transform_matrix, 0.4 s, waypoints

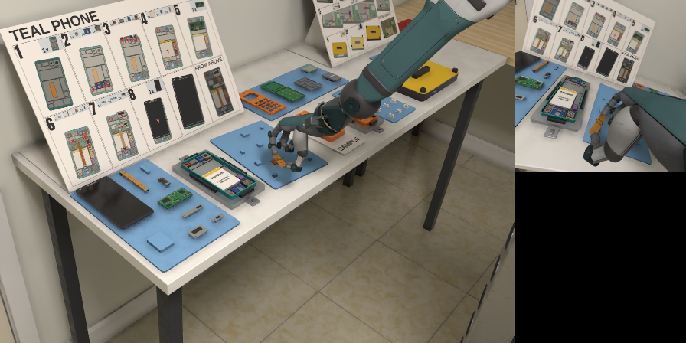R 12 -607 863, 29 -18 -94, -52 -85 0, 24, tips 16 19 107, 17 73 108, 7 44 68. Base. Camera 886 -241 1507, -74 -35 -58, -47 88 7
matrix: 0.804 -0.521 0.288 0.012 -0.490 -0.854 -0.176 -0.607 0.337 0.000 -0.941 0.863; gripper: 0.024; thumb: 0.016 0.019 0.107; index: 0.017 0.073 0.108; middle: 0.007 0.044 0.068
base: 0.000 0.000 0.000

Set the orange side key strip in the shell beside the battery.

matrix: 0.804 -0.521 0.287 0.013 -0.490 -0.854 -0.175 -0.607 0.337 0.000 -0.942 0.863; gripper: 0.021; thumb: 0.017 0.022 0.106; index: 0.018 0.069 0.107; middle: 0.007 0.044 0.067
base: -0.091 -0.007 0.160
